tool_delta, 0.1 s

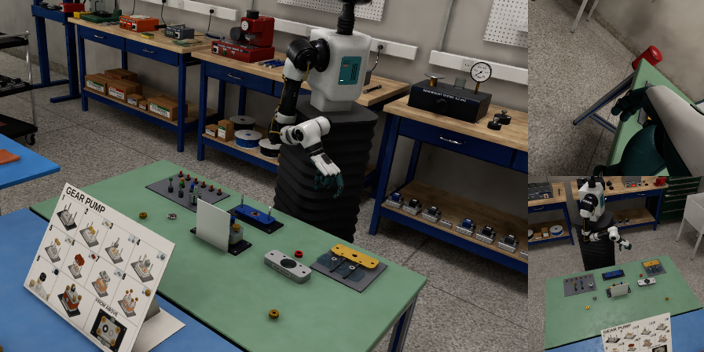R 299 791 1605, 0 100 -2, 79 -1 -61, 68, tips 15 5 124, 24 89 125, 6 88 125, -10 40 66, -22 39 60. Base. Camera 905, 4 43 90, 100 -9 0

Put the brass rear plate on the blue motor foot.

R482507494500500511501i500500500m500501500l500500500
